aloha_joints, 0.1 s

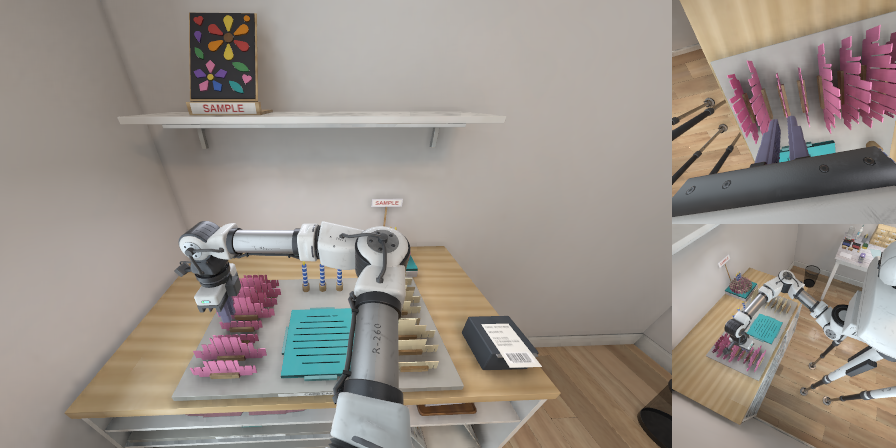R joints 22 104 -89 104 -76 87 -7, 657 257 140, -1 0 -100, 100 0 -1, 12. Torso joints 642. Base. Camera 261 -3 620, 87 -3 -49, -4 -100 0
[0.376, 1.820, -1.556, 1.821, -1.319, 1.526, -0.125, 0.11, 0.642, 0.000, 0.000, 0.000]

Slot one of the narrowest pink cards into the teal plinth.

[0.375, 1.806, -1.574, 1.827, -1.338, 1.510, -0.123, 0.11, 0.642, 0.000, 0.000, 0.000]
